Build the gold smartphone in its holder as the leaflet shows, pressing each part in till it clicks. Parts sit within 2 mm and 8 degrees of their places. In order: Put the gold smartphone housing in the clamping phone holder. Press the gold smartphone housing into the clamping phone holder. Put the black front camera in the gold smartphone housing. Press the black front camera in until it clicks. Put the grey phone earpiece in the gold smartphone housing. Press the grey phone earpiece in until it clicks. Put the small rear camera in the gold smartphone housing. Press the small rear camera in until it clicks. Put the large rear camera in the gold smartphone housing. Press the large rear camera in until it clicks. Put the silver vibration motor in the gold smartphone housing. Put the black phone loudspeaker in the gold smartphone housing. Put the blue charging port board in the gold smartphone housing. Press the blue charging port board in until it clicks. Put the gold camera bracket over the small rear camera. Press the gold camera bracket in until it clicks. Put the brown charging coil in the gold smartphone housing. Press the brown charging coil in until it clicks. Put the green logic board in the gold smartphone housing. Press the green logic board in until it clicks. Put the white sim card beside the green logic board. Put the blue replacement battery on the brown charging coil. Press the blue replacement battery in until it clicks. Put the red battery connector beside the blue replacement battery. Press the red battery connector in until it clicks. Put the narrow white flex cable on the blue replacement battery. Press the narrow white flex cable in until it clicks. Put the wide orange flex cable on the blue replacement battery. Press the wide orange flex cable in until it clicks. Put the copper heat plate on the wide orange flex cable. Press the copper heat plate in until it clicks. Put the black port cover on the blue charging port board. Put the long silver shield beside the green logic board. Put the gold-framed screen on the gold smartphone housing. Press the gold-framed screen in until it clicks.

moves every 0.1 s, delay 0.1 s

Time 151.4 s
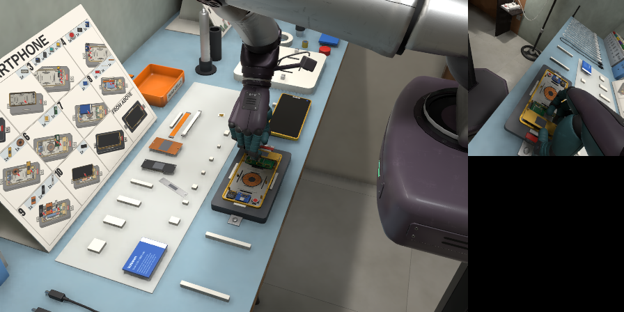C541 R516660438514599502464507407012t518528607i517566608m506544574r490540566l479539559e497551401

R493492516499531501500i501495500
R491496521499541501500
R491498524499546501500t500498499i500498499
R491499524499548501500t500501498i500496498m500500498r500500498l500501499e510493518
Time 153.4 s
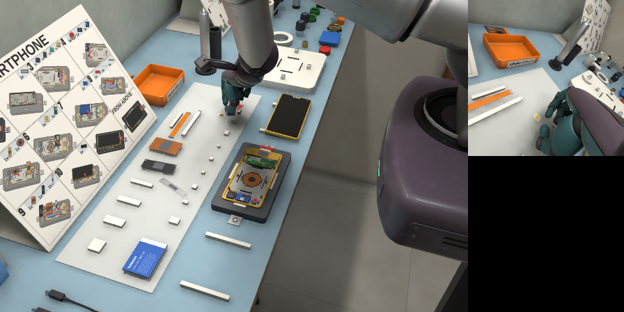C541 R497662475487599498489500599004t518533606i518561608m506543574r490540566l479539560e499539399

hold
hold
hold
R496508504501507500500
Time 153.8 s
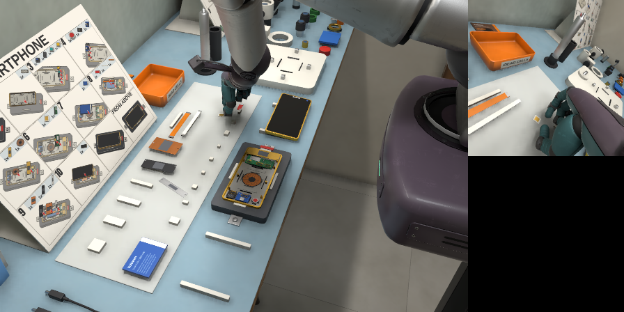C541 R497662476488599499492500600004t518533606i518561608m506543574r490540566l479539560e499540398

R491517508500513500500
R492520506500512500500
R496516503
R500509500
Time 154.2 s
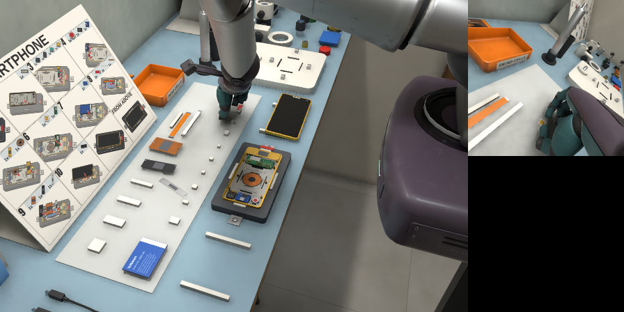C541 R495668478488599501504500600004t518533606i518561608m506543574r490540566l479539560e497547397

hold
hold
Rt500505500i500495500
hold
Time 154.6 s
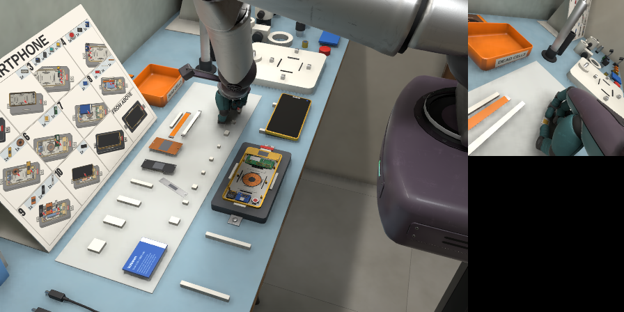C541 R495669478488599501505499600003t518534606i518560608m506543574r490540566l479539560e496548397

Ri500495500
R501499500t500498500i500499500
R501496500t500500498i501497498m500500499r500500499l500500499
R501492500t500502498i501497498m500500497r500500497l501500497
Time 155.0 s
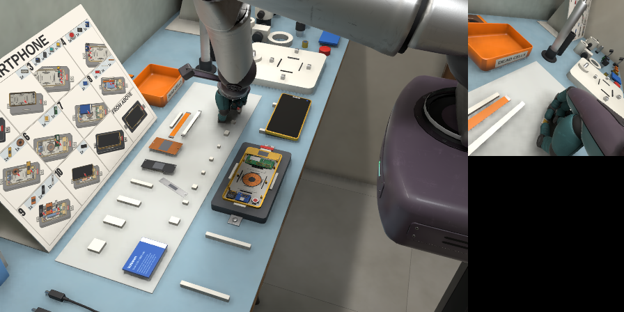C541 R495669478488599501505499600000t518535606i518558608m506543574r490540566l479539560e497547397

R501489500i500496498m500500497
R501491500m500500497r500500497l501500497
Rt500504499m500500497r500500497
Rm500500497l500500498
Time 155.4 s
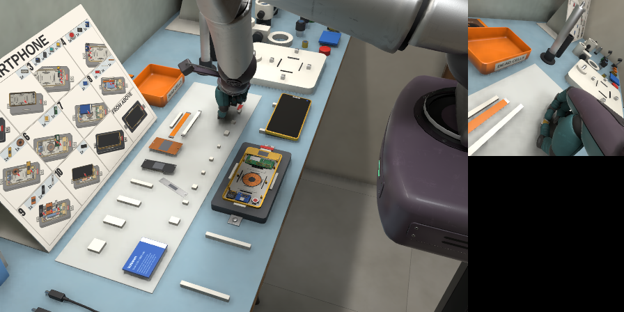C541 R495666478488599501505499600001t518535606i518557608m506543570r490540562l479539556e497544397

Rm500500497r500500497l500500498
hold
R501498499500499500500m500500497r500501498l500501498
R503492496500493500500
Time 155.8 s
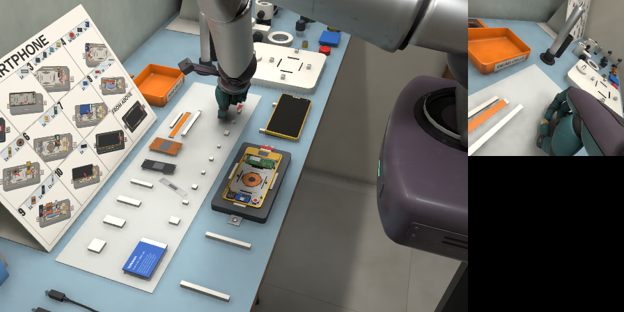C541 R495666478488599501505500600000t518535606i518557608m506544567r490540559l479539554e497544397

R506485491500484500500
R509481485500473500500m500501499r500501499l500501499
R512483480500463500500
R514489476500457501500e510491518
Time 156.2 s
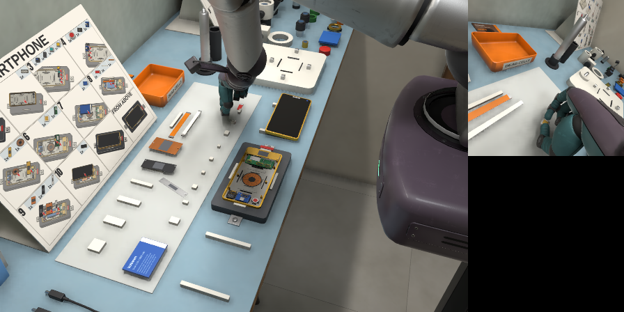C541 R497661474489599499481499598001t518535606i518557608m506544564r490541558l478541552e500537400

R515494475500454501500e508501520
R514498474499454501500e506506520
R514499474499454500500e507509522
R515500475499454500500e506512521
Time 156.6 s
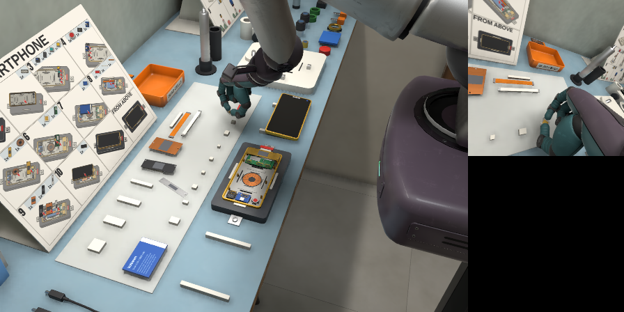C541 R501658465491599493431499572001t518535606i518557608m506544564r490542558l478541552e502538406

R515500474499453500500e504513517
R514500474499453500500e502516513
R514500474499453500500
R514500474499453500500
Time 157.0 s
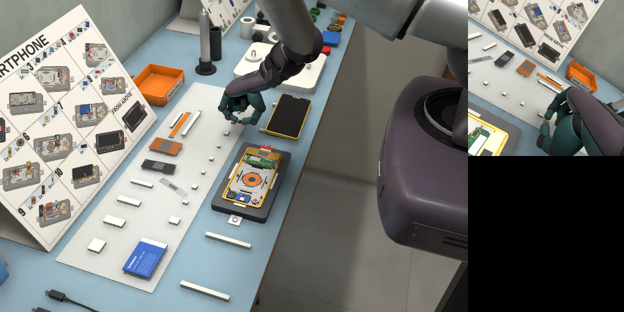C541 R507658454498599489401500514001t518535606i518557608m506544564r490542558l478541552e503543411

R515500474499453500500
R515501474499454500500
R514501474499454500500e493516493
R514500474500453500500e490516486
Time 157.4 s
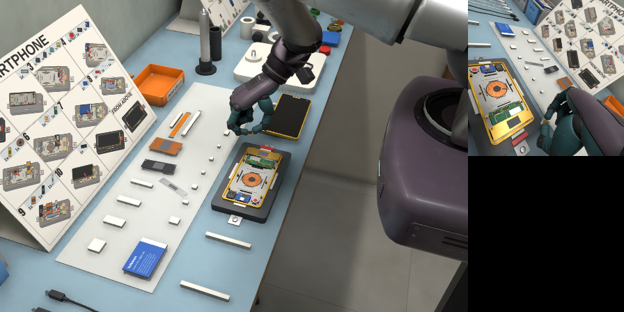C541 R512659446504599489407500464001t518535606i518557608m506544564r490542558l478541552e502548411

R513500474500453500500e488515480
R514502474500454500500
R513505475499455500500
R511507479499463500500
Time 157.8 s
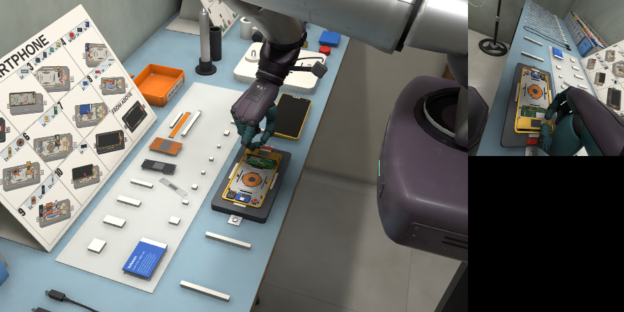C541 R518659435510599494449500414001t518535606i518557608m506544564r490542558l478541552e498553403

R508508485500473500500
R505509491500485499500
R503510496
hold
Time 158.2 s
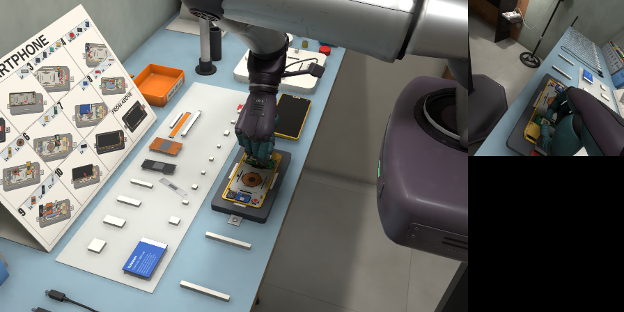C541 R520662432511599496471500404001t518535606i518557608m506544564r490542558l478541552e496556398

hold
hold
Rt500503498i500498499
Rt500501500i500499500
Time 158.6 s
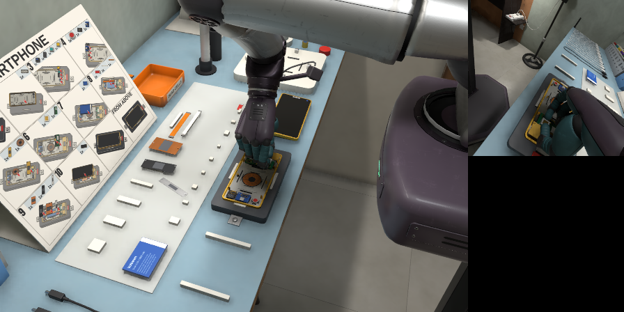C541 R520663431512599496471500404001t518535606i518557608m506544564r490542558l478541552e496556398

Rt500499500i500501500
R501500500t500497500i500502500
hold
Rt500498500
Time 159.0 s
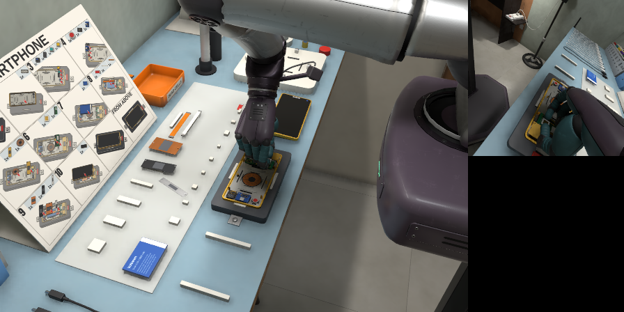C541 R520663432512599496471500404003t518534606i518559608m506544564r490542558l478541552e496557398

hold
R501497500
R501494501501500500500
R501495507506500499500t500501501i500501500m500499502r500500502l500500502
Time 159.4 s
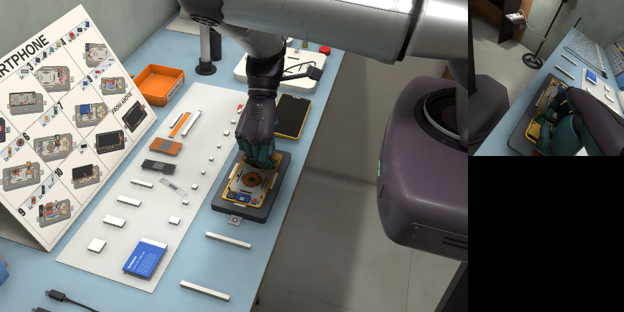C541 R520662432512599497471501404004t518533606i518559608m506544564r490542558l478541552e496556398

R502498513512499497500m500499506r500499504l500500503
R502502512511499497500m500500506l500500503
R501505506m500500506r500500504l501498504
R501506502m500500504r500501503
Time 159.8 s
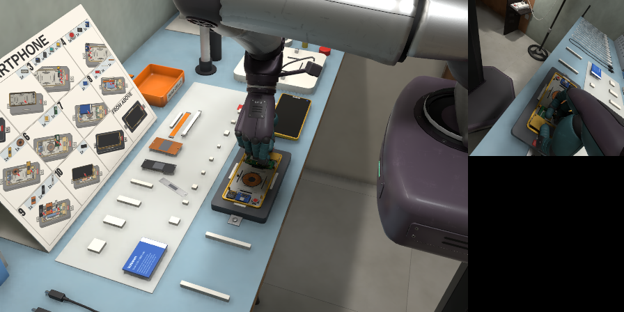C541 R520663436515599508472512405003t518534607i518560608m506544571r490541562l478541556e495556394

Rr500500502l501499503
R501503500t500500499m500500502r500500502l500500502
R501501500
R501495500t499499500i499501501r500499501
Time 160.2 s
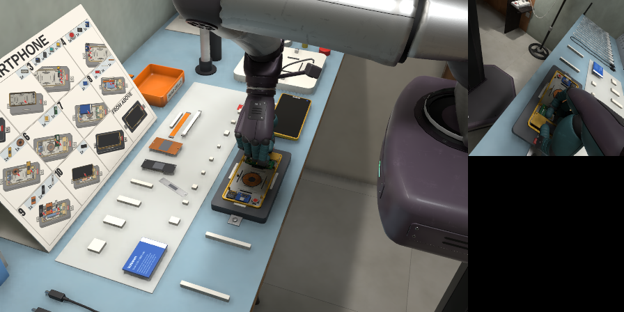C541 R520664436515599508472512405003t518534606i519560607m506543574r490541565l479539559e495556394

R501488500
R501488500
hold
hold
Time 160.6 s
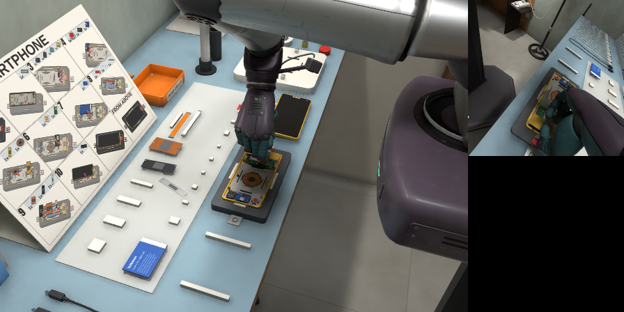C541 R520660436515599508472512405004t517533607i518561608m506543574r490540566l479539559e495553394

hold
R501498500
R501497500
hold
hold
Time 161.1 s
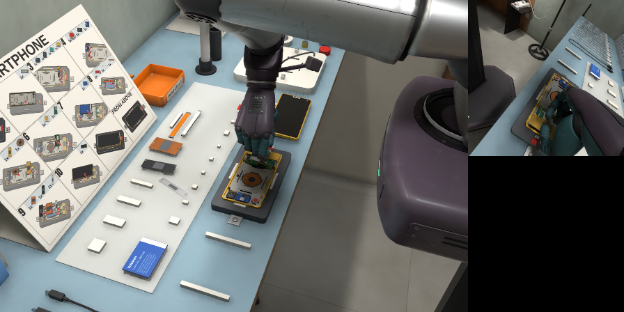C541 R520660436515599508472512405004t517533607i518561608m506543574r490540566l479539559e495553394

hold
R494497498
R488496497
R488496497
hold
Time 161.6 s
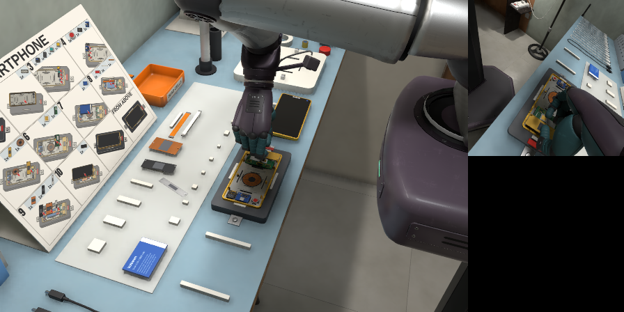C541 R517659435515599508472512405004t517533607i518561608m506543574r490540566l479539559e494552392

hold
hold
R502500500499510500500t500494500i499506500
R503500500498520501500t500490499i499511499e503500512
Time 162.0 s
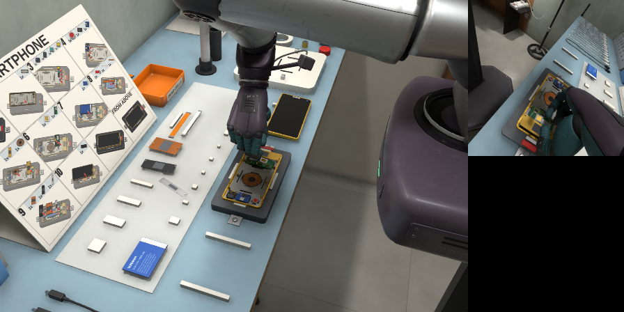C541 R516659435515599508472512405005t517532607i518561608m506543574r490540566l479539559e495552392

R504500499498533502500t500491500
R505501498497541502500
R505501498497546503500t500498500
R506502498497547503500
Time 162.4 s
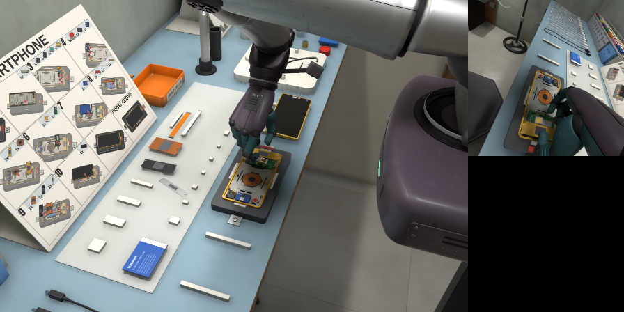C541 R517659434514599497429508430020t517523606i517572607m506543574r490540566l479539559e497549400

R506503498498548504500e509490519
R507504497499548504500e508491515
R506504497499548504500e508490514
R506504497500546504500e507491511
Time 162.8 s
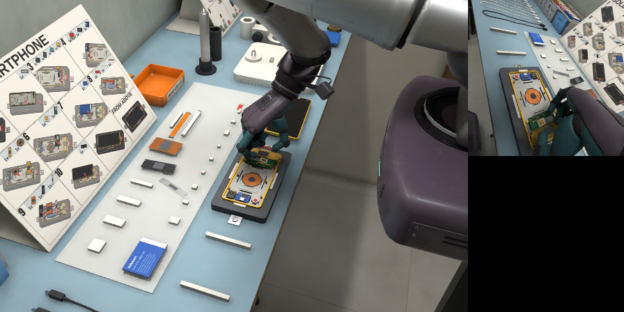C541 R519660433506599489403503476020t517522606i517572607m506543574r490540566l479539559e500545406

R506504497500538503500e505494508
R505504498500528502500e503498505
R503506499500516501500
R501508499
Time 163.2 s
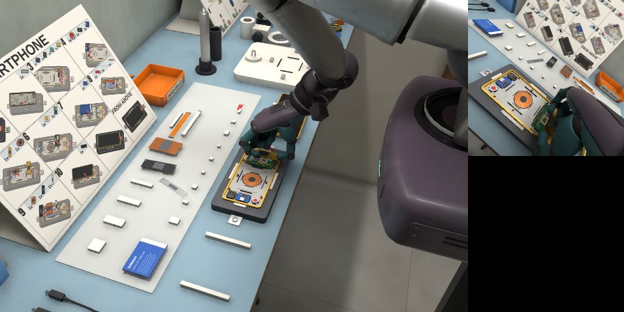C541 R520662432497599488403500523020t517522606i517572607m506543574r490540566l479539559e502544409

R501506499
hold
hold
R501500500
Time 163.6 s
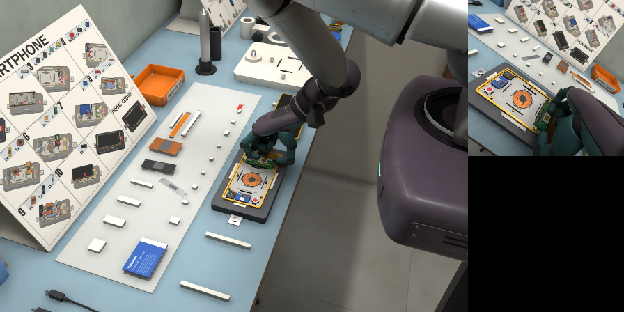C541 R520664432497599488403500524020t517522606i517572607m506543574r490540566l479539559e502545409

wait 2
R503499499
R506499499
R507500499
R506500499
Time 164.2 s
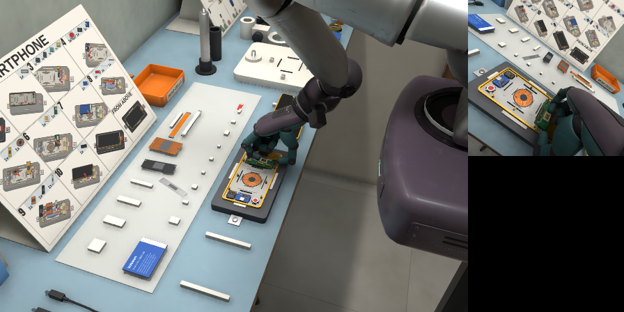C541 R522664432497599488403500524020t517522606i517572607m506543574r490540566l479539559e502546410

R505500498
R504499498
R503499499
hold
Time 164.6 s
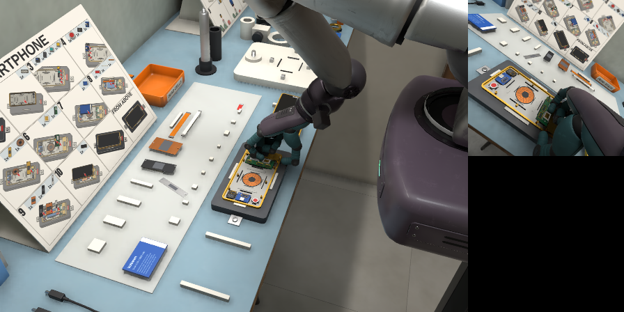C541 R523664432497599488403500524020t517522606i517572607m506543574r490540566l479539559e502546410

hold
R499498500
R499493500
R500489500
R501490500
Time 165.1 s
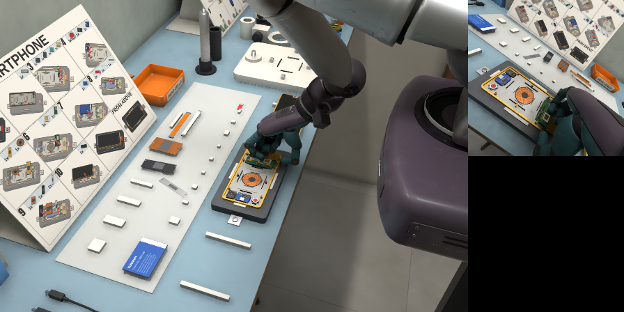C541 R522663432497599488403500524020t517522606i517572607m506543574r490540566l479539559e502544410

hold
hold
hold
R509502498499500497500
